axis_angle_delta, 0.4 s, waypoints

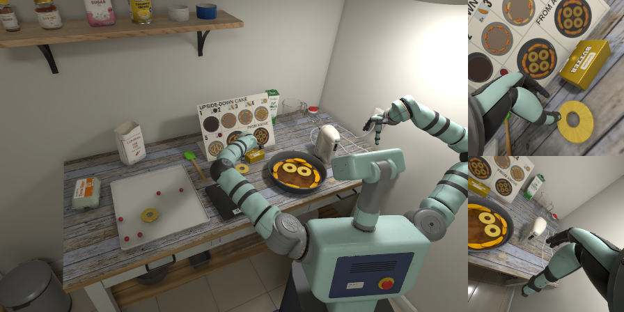R 471 -199 342, 0 0 -100, 100 0 0, 81, tips 13 -10 103, 18 89 104, 3 90 105. L 694 296 62, 0 0 -100, -97 -23 0, 21, tips 12 -16 105, 13 -63 106, 5 -36 62. Base. Camera -413 461 964, 78 -9 -62, -9 -100 4

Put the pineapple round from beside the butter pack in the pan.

right position: 0.0 0.0 0.0
left position: 0.0 0.0 -5.0; rotation: -0.62 -0.72 -0.30 0.2; gripper: 1.7; thumb: 0.0 -0.3 -0.1; index: 0.0 0.2 0.0; middle: 0.0 0.0 -0.1
base: 0.0 0.0 0.0
